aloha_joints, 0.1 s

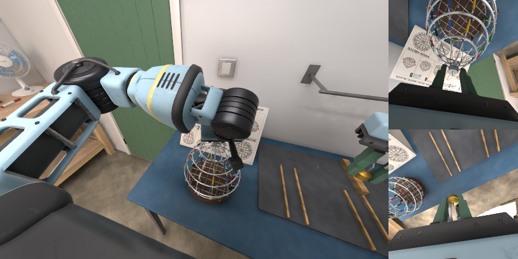R joints 141 56 -101 114 -68 97 -105, 416 -268 339, 0 0 -100, -29 -96 0, 23. L joints 124 18 -93 113 71 -98 -70, 480 51 281, 52 16 -84, -30 96 0, 32. Torso joints 458. Base. Head 18 40. Camera 163 26 584, 73 24 -64, 31 -95 0
[2.160, 0.314, -1.630, 1.971, 1.242, -1.706, -1.216, 0.29, 2.466, 0.971, -1.766, 1.985, -1.187, 1.685, -1.837, 0.21, 0.458, 0.000, 0.000, 0.000, 0.315, 0.699]

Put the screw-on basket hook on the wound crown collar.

[2.169, 0.312, -1.620, 1.977, 1.256, -1.716, -1.211, 0.29, 2.462, 0.952, -1.760, 1.980, -1.183, 1.682, -1.840, 0.00, 0.458, 0.000, 0.000, 0.000, 0.316, 0.699]
